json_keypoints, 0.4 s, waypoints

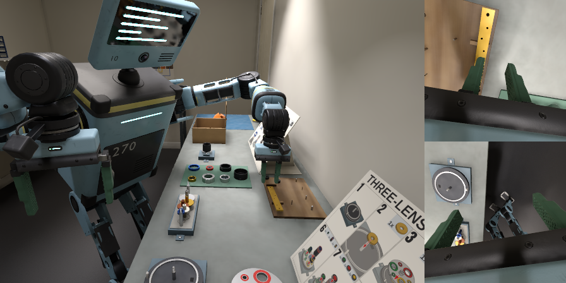R 420 -368 269, 0 0 -100, -60 -80 0, 110. L 544 212 101, 3 -7 -100, -83 -55 1, 33. Base. Camera 836 -526 514, -56 76 -34, 81 59 1
{"right": {"points": [420.3, -368.8, 388.8, 459.5, -316.6, 269.0, 381.0, -420.2, 268.7]}, "left": {"points": [539.5, 220.5, 221.0, 521.3, 197.1, 101.7, 565.7, 226.6, 101.1]}, "base": [0.0, 0.0, 0.000]}

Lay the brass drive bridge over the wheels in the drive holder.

{"right": {"points": [420.6, -368.9, 388.6, 459.7, -316.7, 268.7, 381.2, -420.4, 268.5]}, "left": {"points": [552.9, 246.0, 172.5, 535.4, 221.9, 53.3, 579.8, 251.4, 52.7]}, "base": [0.1, -0.2, 0.000]}
